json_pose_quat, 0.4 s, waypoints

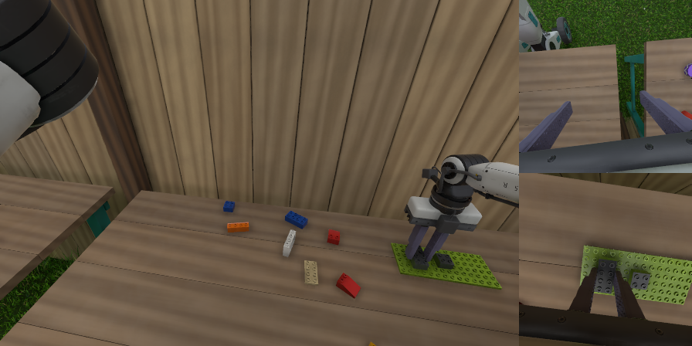R 606 -354 30, 0 0 -100, -8 -100 0, 30. L 327 502 256, 0 0 -100, 0 100 0, 128. Base. Camera 156 11 552, 83 9 -55, 11 -99 0
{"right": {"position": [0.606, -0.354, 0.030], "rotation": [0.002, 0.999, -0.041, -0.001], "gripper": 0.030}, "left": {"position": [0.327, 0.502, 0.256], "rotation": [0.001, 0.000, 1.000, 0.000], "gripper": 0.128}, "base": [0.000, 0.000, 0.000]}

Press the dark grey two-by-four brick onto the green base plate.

{"right": {"position": [0.606, -0.354, 0.016], "rotation": [0.001, 0.999, -0.040, -0.001], "gripper": 0.000}, "left": {"position": [0.329, 0.501, 0.256], "rotation": [0.000, 0.000, 1.000, 0.000]}}
